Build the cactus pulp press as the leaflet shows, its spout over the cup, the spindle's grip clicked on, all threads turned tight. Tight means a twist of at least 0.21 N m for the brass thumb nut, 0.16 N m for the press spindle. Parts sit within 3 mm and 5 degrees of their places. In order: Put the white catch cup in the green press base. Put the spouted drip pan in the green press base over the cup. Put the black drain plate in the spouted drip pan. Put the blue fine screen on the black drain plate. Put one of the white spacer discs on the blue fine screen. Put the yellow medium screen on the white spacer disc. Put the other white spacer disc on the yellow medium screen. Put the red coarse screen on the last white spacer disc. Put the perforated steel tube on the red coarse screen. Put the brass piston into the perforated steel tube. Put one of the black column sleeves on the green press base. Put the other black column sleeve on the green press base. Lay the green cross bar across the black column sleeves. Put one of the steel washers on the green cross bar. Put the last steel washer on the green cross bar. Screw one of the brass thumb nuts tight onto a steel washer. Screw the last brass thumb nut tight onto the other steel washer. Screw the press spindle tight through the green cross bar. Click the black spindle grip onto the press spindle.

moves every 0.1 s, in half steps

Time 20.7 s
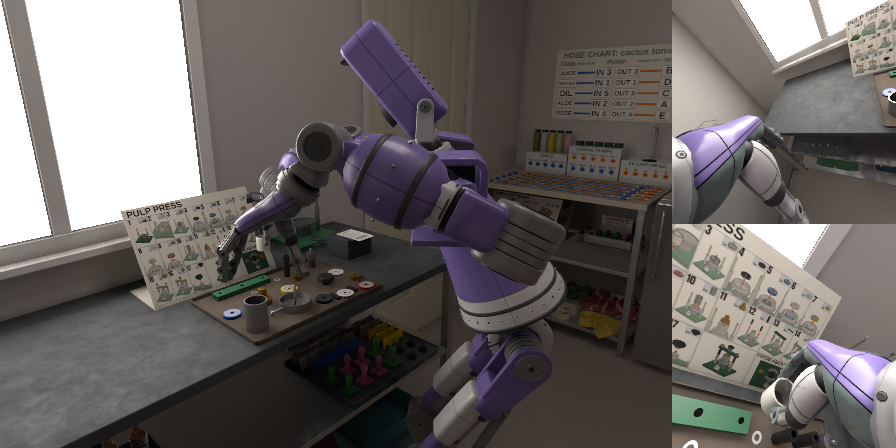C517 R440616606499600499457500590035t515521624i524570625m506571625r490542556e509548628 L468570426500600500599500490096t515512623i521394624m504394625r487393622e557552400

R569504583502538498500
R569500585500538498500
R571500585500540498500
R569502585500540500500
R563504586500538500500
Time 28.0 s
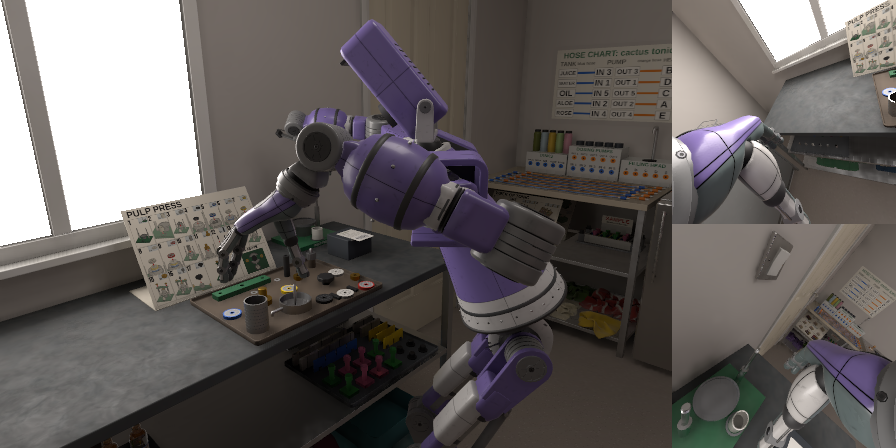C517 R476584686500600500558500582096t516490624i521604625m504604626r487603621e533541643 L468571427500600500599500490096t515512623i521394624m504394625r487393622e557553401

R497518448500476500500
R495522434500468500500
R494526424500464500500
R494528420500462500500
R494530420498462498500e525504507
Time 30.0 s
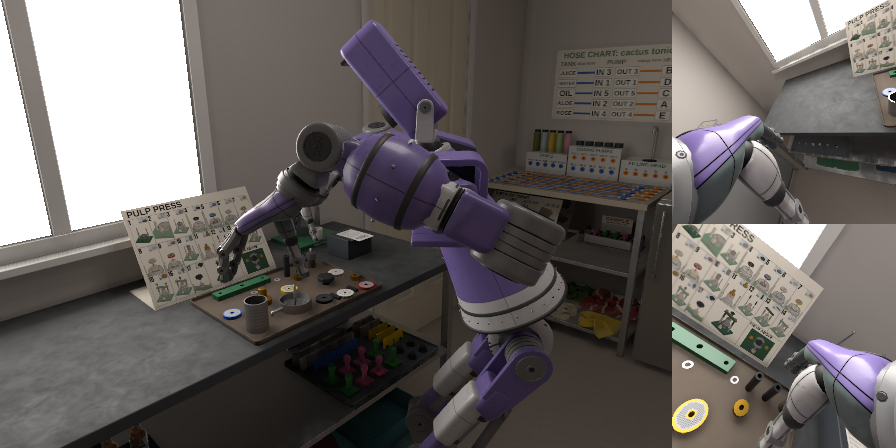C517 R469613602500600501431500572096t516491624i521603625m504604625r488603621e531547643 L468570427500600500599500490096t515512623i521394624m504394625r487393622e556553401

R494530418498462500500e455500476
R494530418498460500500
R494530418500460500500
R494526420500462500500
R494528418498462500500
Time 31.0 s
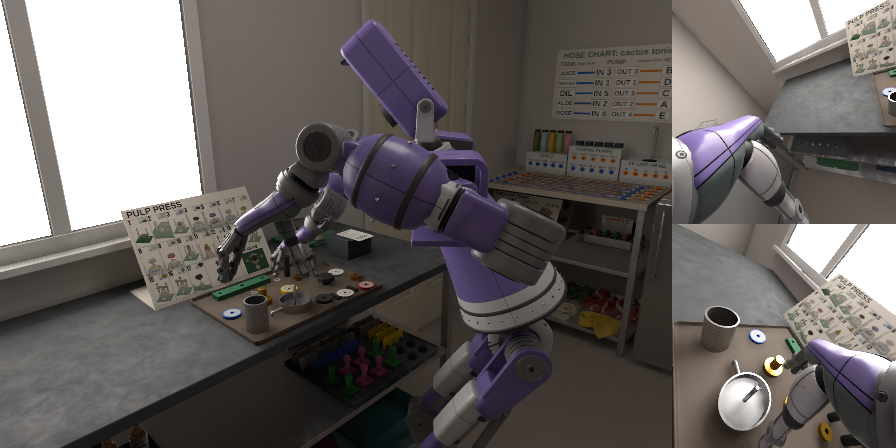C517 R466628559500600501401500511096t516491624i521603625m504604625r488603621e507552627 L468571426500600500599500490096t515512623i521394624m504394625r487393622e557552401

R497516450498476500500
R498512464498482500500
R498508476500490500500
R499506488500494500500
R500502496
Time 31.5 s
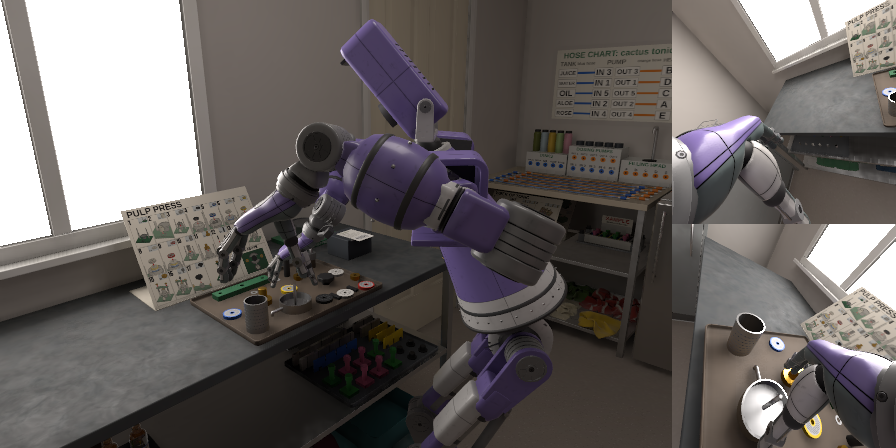C517 R466631552500600501400500499096t516491624i521603625m504604625r488603621e503554622 L468571426500600500599500490096t515512623i521394624m504394625r487393622e557552401

hold
hold
hold
R500516500
R500534500
R502544500
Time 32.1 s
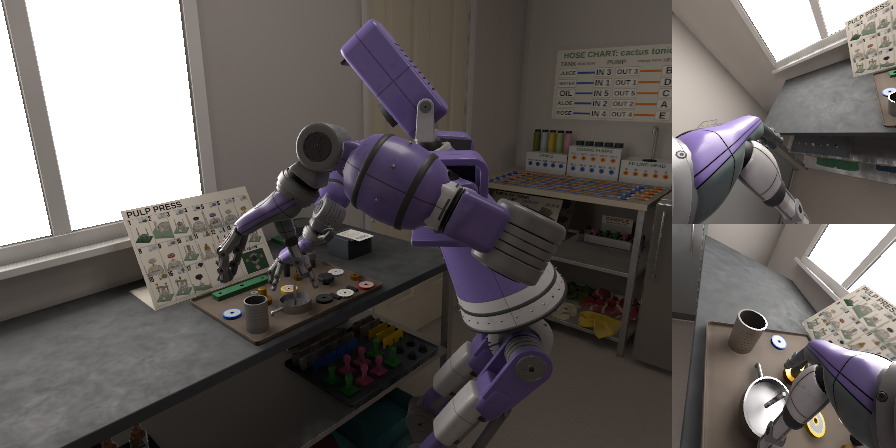C517 R466633552501600500400501499096t516491624i521603625m504604625r488603621e503556622 L468571426500600500599500490096t515512623i521394624m504394625r487393622e557552401

R502546500
R500542500e495524492
R500534500e495518494
R500524500e498514496
R500516500
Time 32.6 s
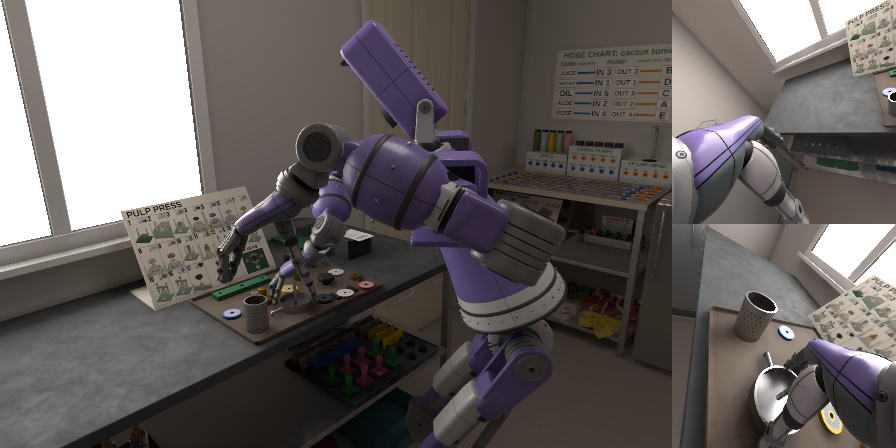C517 R466644552501600500400501499096t516491624i521603625m504604625r488603621e501562620 L468571426500600500599500490096t515512623i521394624m504394625r487393622e557553401

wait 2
R500500500
hold
Rt499504501i500498501m500498500r500497500
Rt499506501i500496501m500496500r500494500
Ri500496500m500495500
Rt500499500i500496500m500495500r500494500
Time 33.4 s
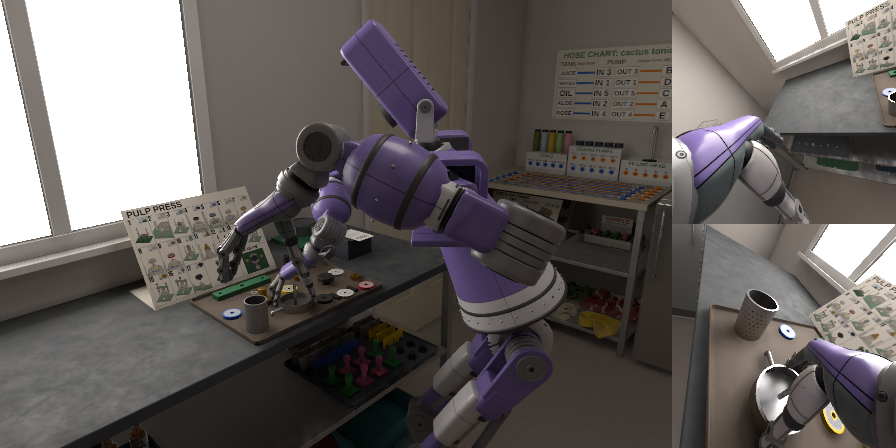C517 R466645552500600500400500499091t515494625i521600626m504600625r488598621e501563620 L468571427500600500599500490096t515512623i521394624m504394625r487393622e557553401

Ri500502500m500495500r500494500
Rm500495500r500494500
Rm500495500r500494500
Rt500505501i500498501m500499500r500501500
Rt500514503i500493502m500498500
Rt500523503i500488502m500495500
Rt501524503i500487502m500492500
hold
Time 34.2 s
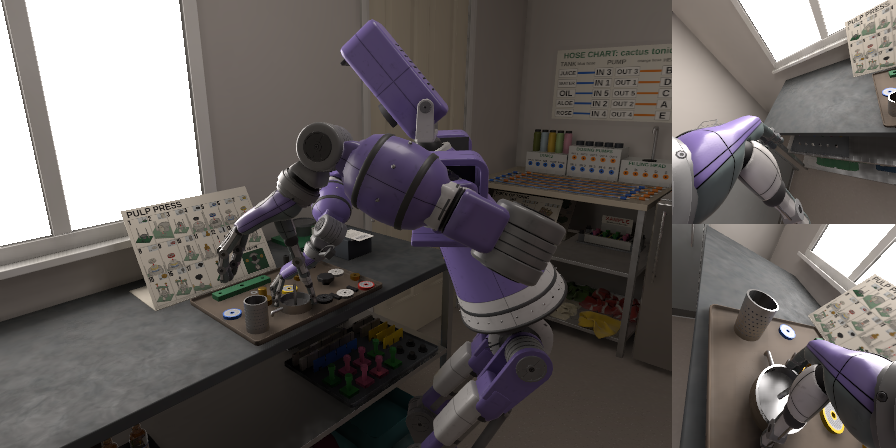C517 R466645552500600500400500499085t515497625i521597626m504596625r488594621e501563620 L469570427500600500599500490096t515512623i521394624m504394625r487393622e557553401

Rm500490500
hold
Ri499490502
hold
R500490500
R500478500
R498470500
R500466500
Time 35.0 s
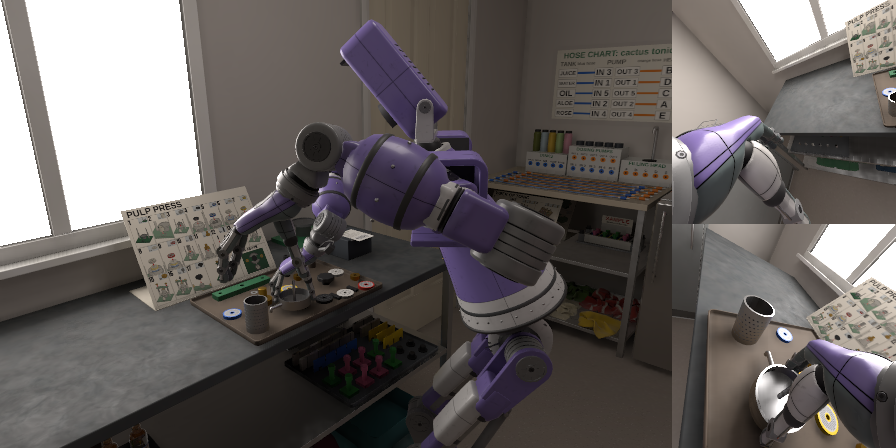C517 R466641553501600500400501499085t515497626i521598626m504596626r488594621e502561620 L468571427500600500599500490096t515512623i521394624m504394625r487393622e557553401

R500456498
R500448498
R500450498t499520502
R500454500
R500464500
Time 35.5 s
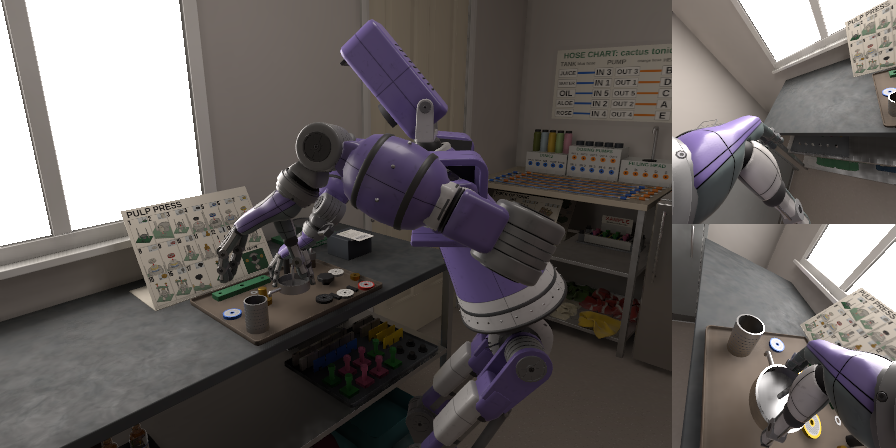C517 R466629552500600500400500499085t515497626i521598626m504596626r488594621e503553622 L468571427500600500599500490096t515512623i521394624m504394625r487393622e557553401

R500478500
R500488500
hold
hold
hold
hold
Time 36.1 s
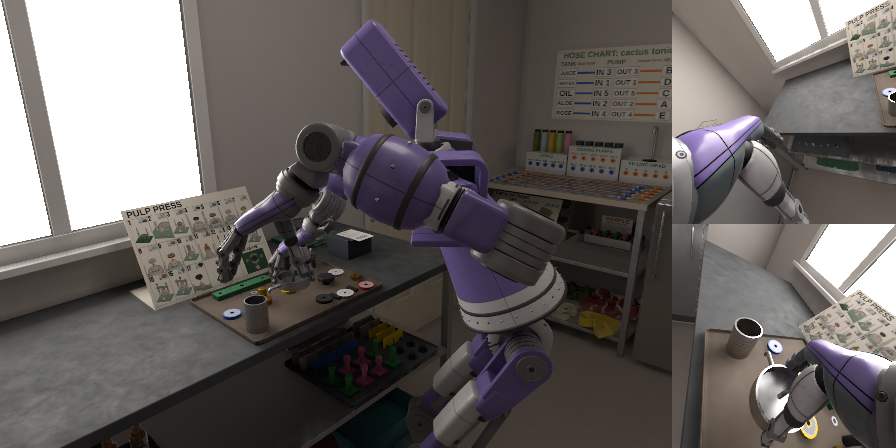C517 R466627552501600500400501499085t515497626i521598626m504596626r488594621e503552622 L468571427500600500599500490096t515512623i521394624m504394625r487393622e557553401

R500500498500490502500e502492502
R498502498500482502500
R496504498500474500500
R496506496498468500500
R495508494498464500500
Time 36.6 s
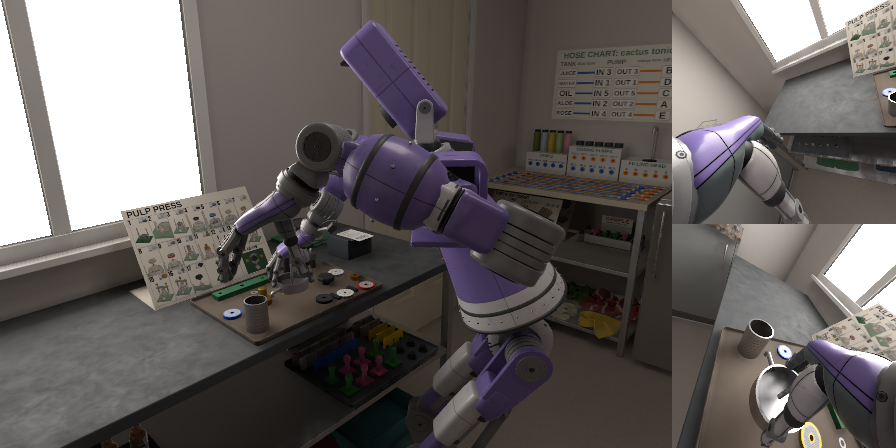C517 R465629551500600500403500478085t515497626i521598626m504596626r488594621e505551625 L468570427500600500599500490096t515512623i521394624m504394625r487393622e556553401

R496510496500462500500
R495508494500460500500
R496508496500462500500
R496508496500462500500e507498505
R496512496498464500500e504502504
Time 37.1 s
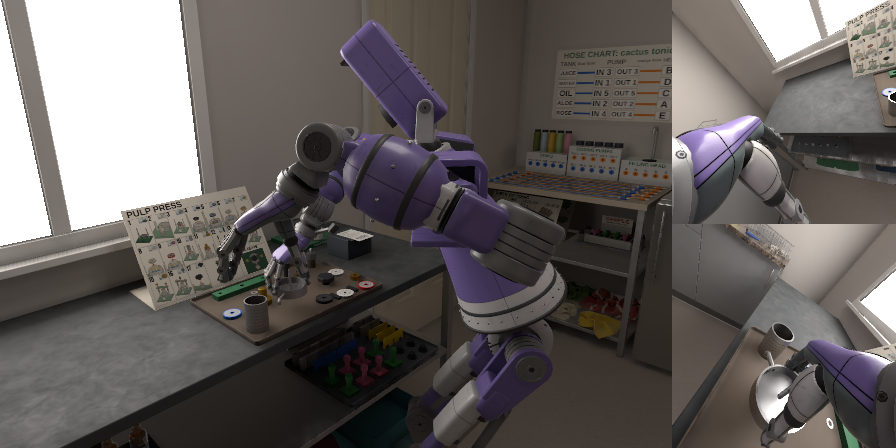C517 R464632550500600500417500445085t515497626i521598626m504596626r488594621e507550627 L468570426500600500599500490096t515512623i521394624m504394625r487393622e556553401

R498528496498470500500e500514502
R498542496500480500500e496532498
R500544498500490500500e498548498
R500538500e500540500
R500528500
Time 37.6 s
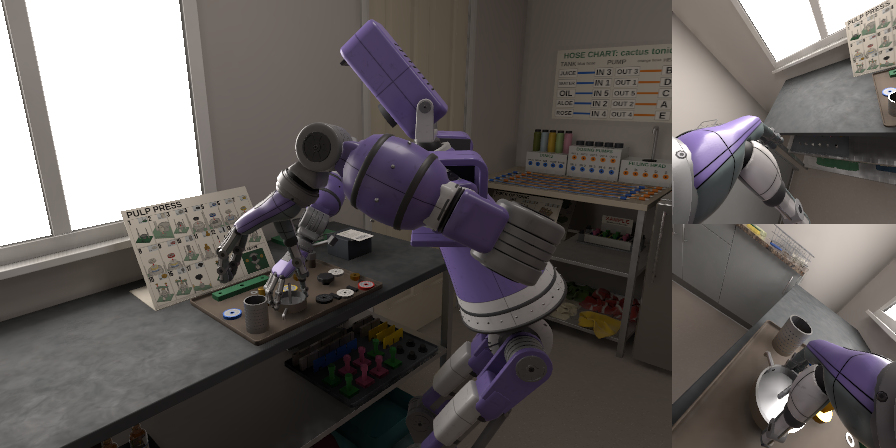C517 R463643550500600500425500434085t515497626i521598626m504596626r488594621e507558627 L468571427500600500599500490096t515512623i521394624m504394625r487393622e557553401

R502518500t499519502m502490500
R500506500
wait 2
R500502500t500509501i499494501m500495500
Rt500501500i499500500m499500500
Rt500499500i500501500m500501500r500501500
Rt500499500i500502500m500502500r500502500
Rt500499500i500501500m501502500r500503500
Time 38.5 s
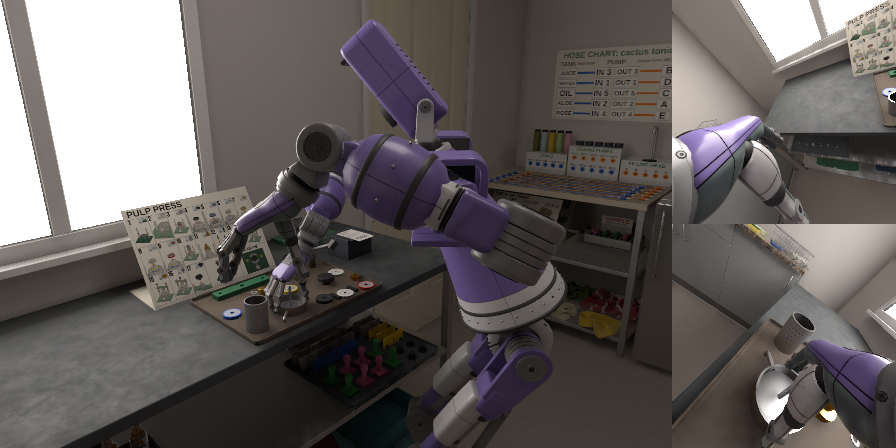C517 R463645550500600500424500434091t514494625i521601626m504598626r488595621e507560627 L468571426500600500599500490096t515512623i521394624m504394625r487393622e557553401

Rt500499500i500501500m500503500r500504500
Rt500496499i500503499m500507500r500508500
Rt501495499i500504499m500507500r500508500
Rt501495498i500505498r500507500
Rt501497499r500504500
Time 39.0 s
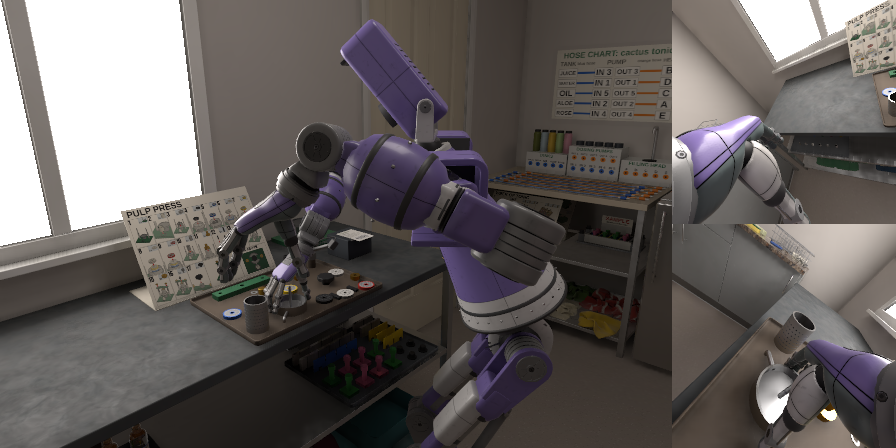C517 R463645550500600500424500434096t515489623i521605624m504606626r487605621e507560627 L468571427500600500599500490096t515512623i521394624m504394625r487393622e557553401

Ri500501500
Rr500501500
hold
hold
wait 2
R500488500
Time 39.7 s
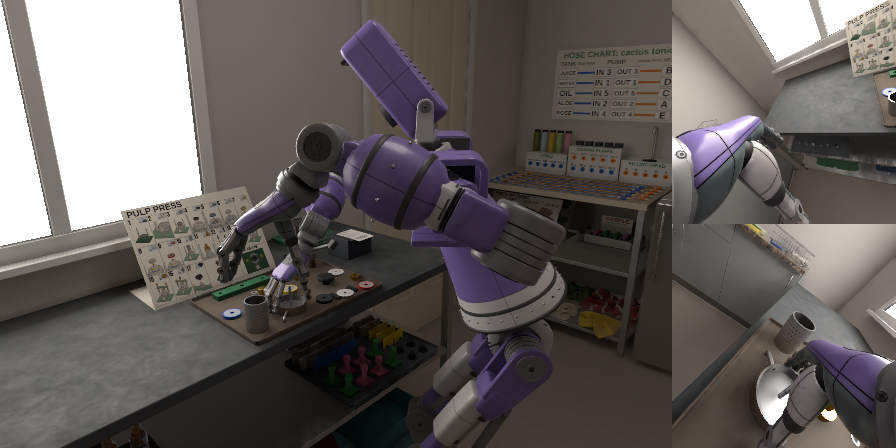C517 R463645550500600500424500434096t515488623i521606624m504606626r487607621e507560627 L468571427500600500599500490096t515512623i521394624m504394625r487393622e557553401

R502466500
R500442500500504500500
R500420500500510500500
R500426500500518500500
R500452500500530500500
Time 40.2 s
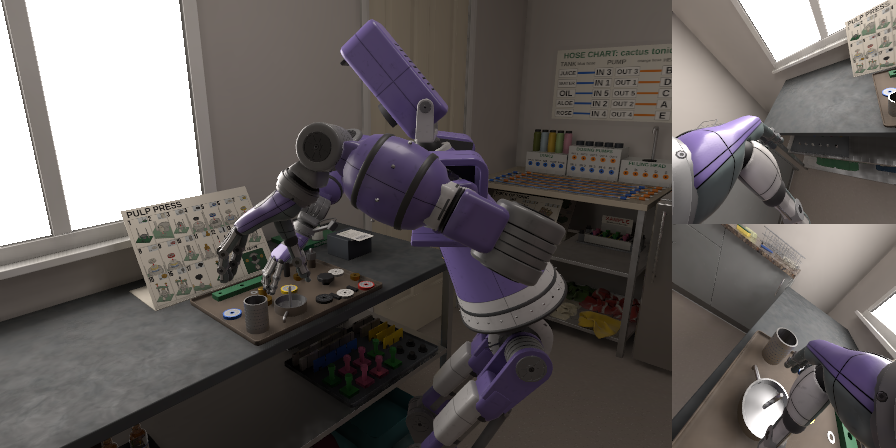C517 R463630550500600500420499440096t515488623i521606624m504606626r487607621e509551629 L468570426500600500599500490096t515512623i521394624m504394625r487393622e557552401

R500480500500536500500e496502496
R498496500500538500500e489510489
R498500500500538500500
R500502500500538500500
R500504500500540500500
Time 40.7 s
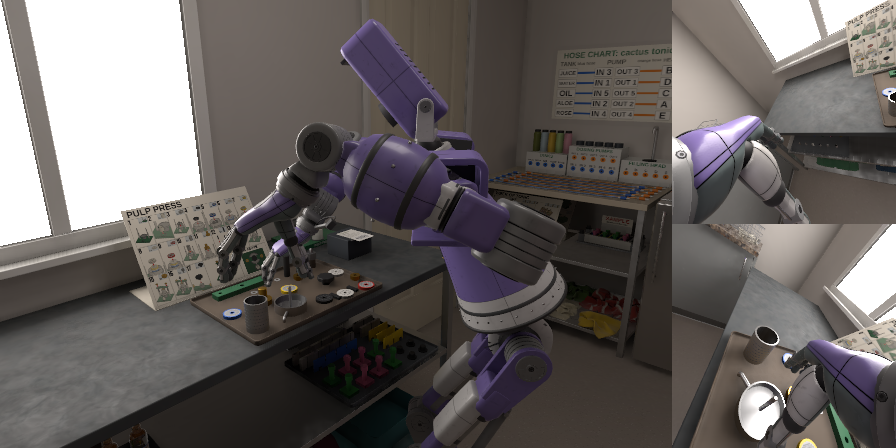C517 R463627550500600499404500471096t515488623i521606624m504606626r487607621e507553626 L468571426500600500599500490096t515512623i521394624m504394625r487393622e557552400

R500502498500538500500
R500502500502538500500
R500502500502538500500
R500502500500538500500
R500502500500538500500e477506470
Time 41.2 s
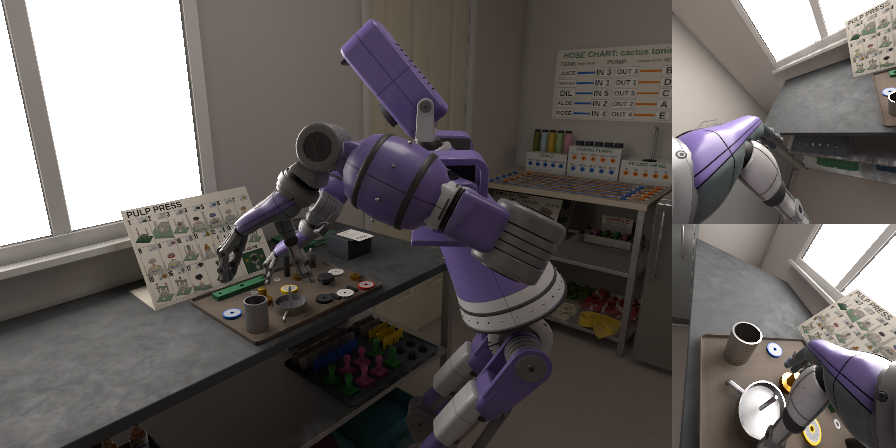C517 R463628550500600500400500506096t515488623i521606624m504606626r487607621e502557620 L468571426500600500599500490096t515512623i521394624m504394625r487393622e557552401

R500502500500538500500
R498502500500538500500
R500502500500538500500
R500502500502540500500
R500502498502538500500
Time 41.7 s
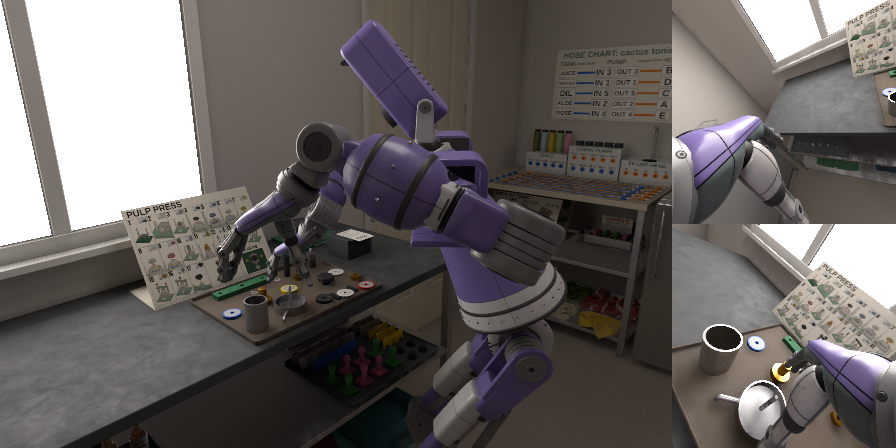C517 R463628550499600499408500538096t515488623i521606624m504606626r487607621e496560612 L468570427500600500599500490096t515512623i521394624m504394625r487393622e556553401

R500502498500538500500
R500502500500538500500
R500502502500538498500e485494467
R498502500500538500500e482474462
R498500498500538500500e482464460
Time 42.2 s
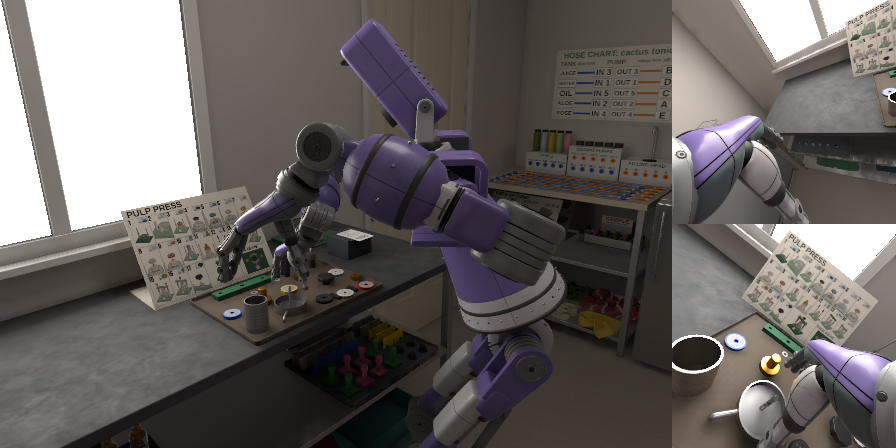C517 R463629550500600500429500570096t515488623i521606624m504606626r487607621e492560604 L468570427500600500599500490096t515512623i521394624m504394625r487393622e557552401

R500502500500538500500e484466459
R500502500500538500500
R498500500500538500500
R500502500500538498500e491504475
R500502500500538498500e491488471
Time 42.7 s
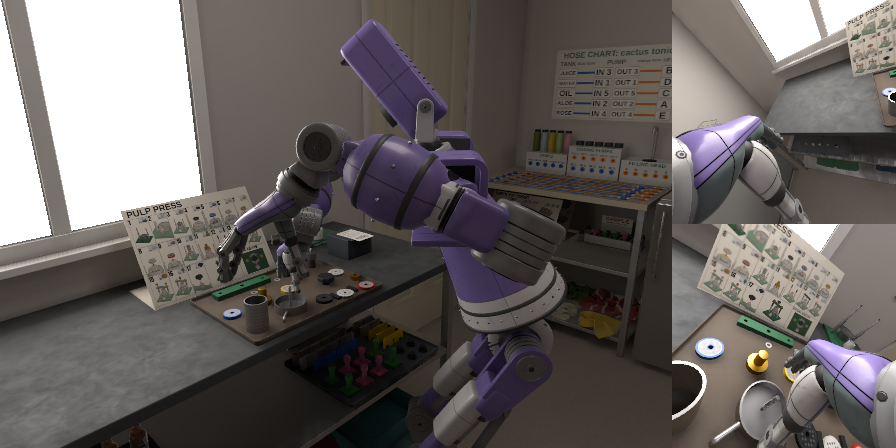C517 R463629550500600499455500589096t515488623i521606624m504606626r487607621e489557596 L468571427500600500599500490096t515512623i521394624m504394625r487393622e557553401

R500500500502538500500
R500500500500538500500e493492473
R500504500500538500500e493488473
R498502500500538500500
R500502500500538500500e496504482
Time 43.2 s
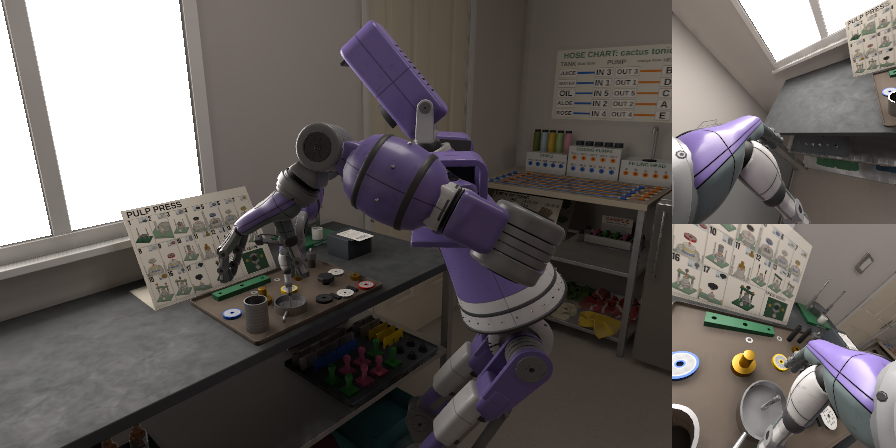C517 R463630550500600500493500600096t515488623i521606624m504606626r487607621e487555589 L468571426500600500599500490096t515512623i521394624m504394625r487393622e556553401

R500500502500538500500e496490478
R498502500500538500500
R498502500500538500500
R500502500500538500500
R500500500500536500500
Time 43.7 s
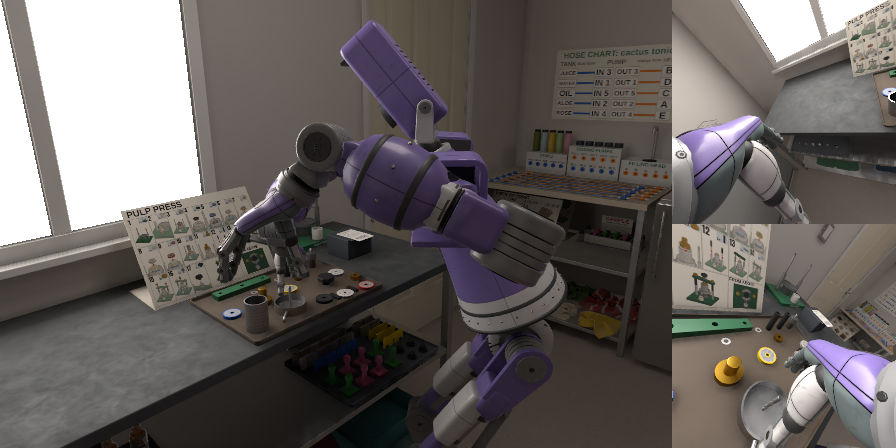C517 R462630550499600500525500597096t515488623i521606624m504606626r487607621e486555586 L468571426500600500599500490096t515512623i521394624m504394625r487393622e556553401

R500502500500534500500
R500502500500530500500
R500502500500526500500
R500500500500518500500
R500500500500512500500
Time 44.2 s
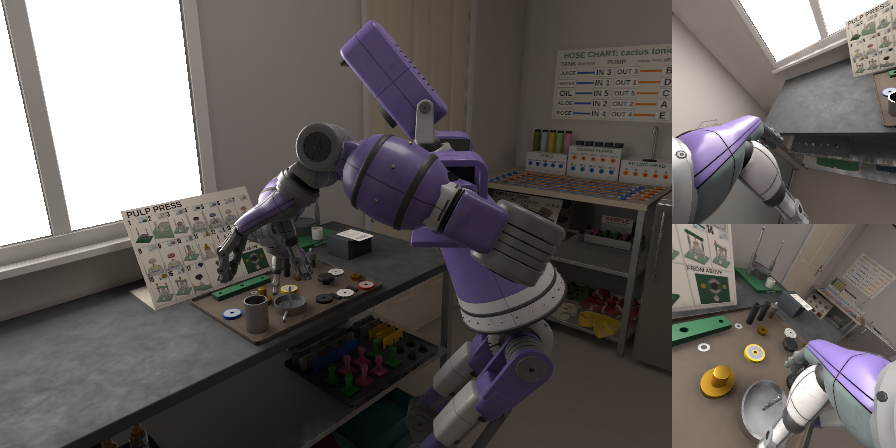C517 R462630550500600500552500586096t515488623i521606624m504606626r487607621e486558585 L468571427500600500599500490096t515512623i521394624m504394625r487393622e556553401

hold
hold
hold
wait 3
R498518502
R498534502
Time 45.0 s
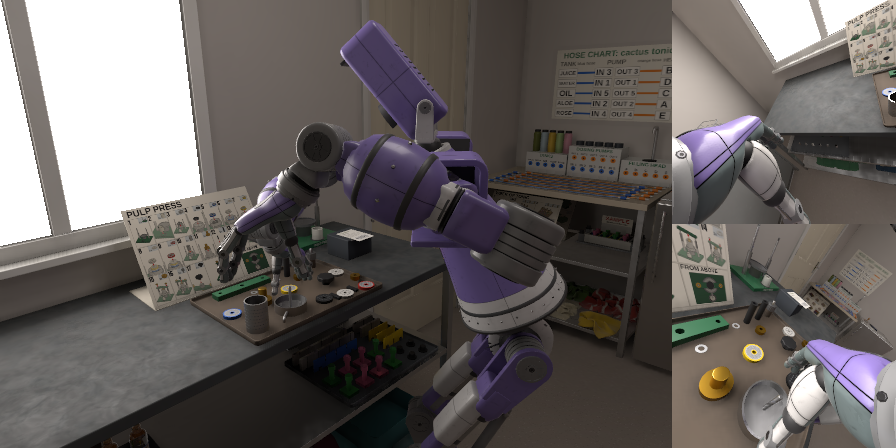C517 R462631550500600500554500584096t515488623i521606624m504606626r487607621e486559585 L468570426500600500599500490096t515512623i521394624m504394625r487393622e556553401

R500546502498502498500
R500550500
R500544500500500500500e501520488
R500536500
R500522500
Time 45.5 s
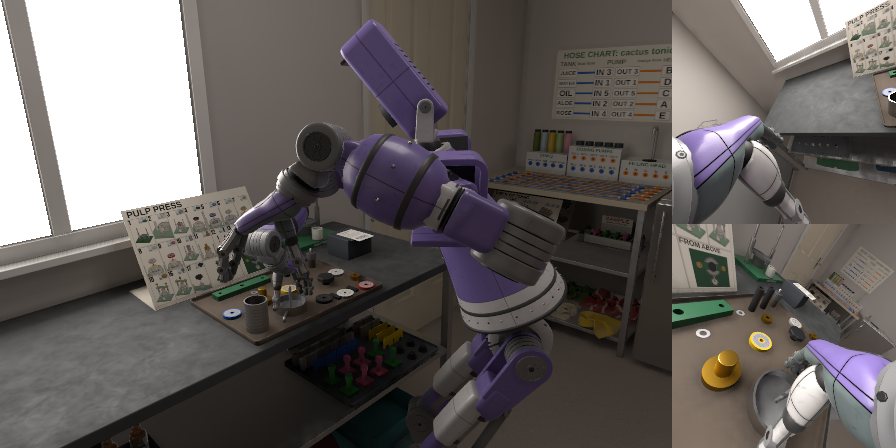C517 R462643550500600500554500584096t515488623i521606624m504606626r487607621e486565583 L468570426500600500599500490096t515512623i521394624m504394625r487393622e557552401

R502516500
R500506500
hold
hold
R500500500t500508501i500494501m500497499r500497500
Rt500510501i500492501m500495499r500495500
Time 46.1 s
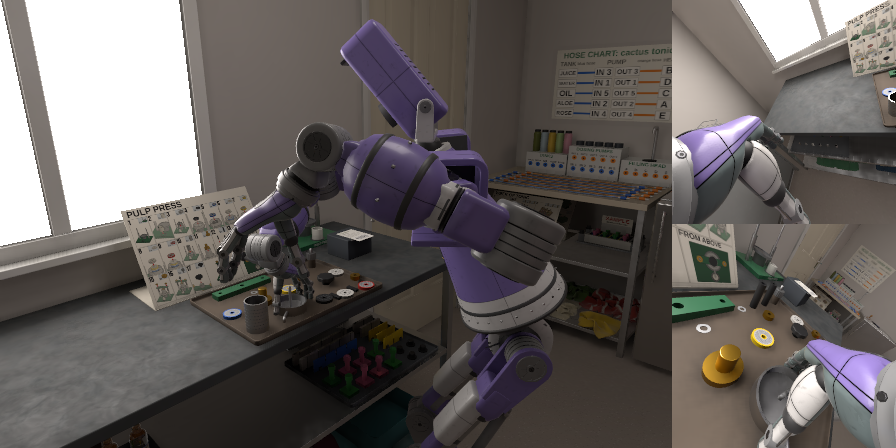C517 R462645550500600500554500584096t516492624i521602625m504604625r487605621e486566582 L468571426500600500599500490096t515512623i521394624m504394625r487393622e557553401

Rt499509501i500492501m500496500r500495500
Rt499507500i500495500m500494500r500495500
Rt499501501i500495500m500494501r500495500
Ri499500500r500495500
Rm500495500r500495500
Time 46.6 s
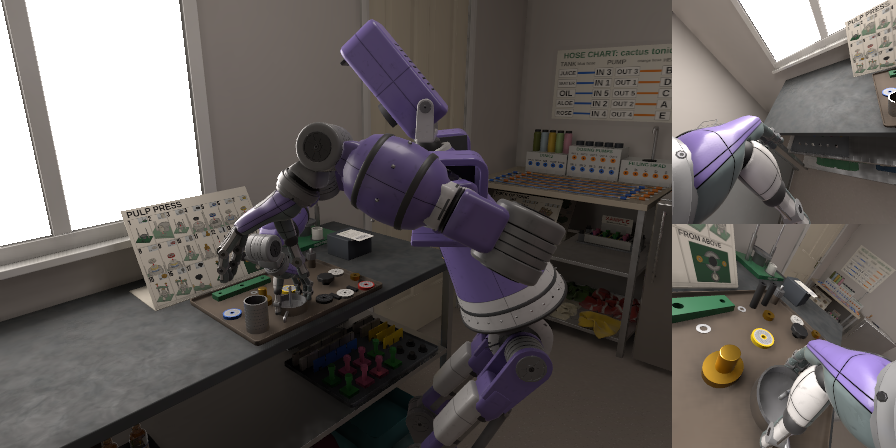C517 R462645551500600500554500584087t515495624i521597625m504597626r488597621e486566582 L468570427500600500599500490096t515512623i521394624m504394625r487393622e557553401

Rt500501500i500501500m500496500r500494500
Rt500505501i500496501m499500500r500495500
Rt500514502i500491501m500498500
Rt500523502i500486501m500495500
Rt501525501i500486501m500493500
Rm500492500
Rt500523501i499486501
Ri499485501r500499500
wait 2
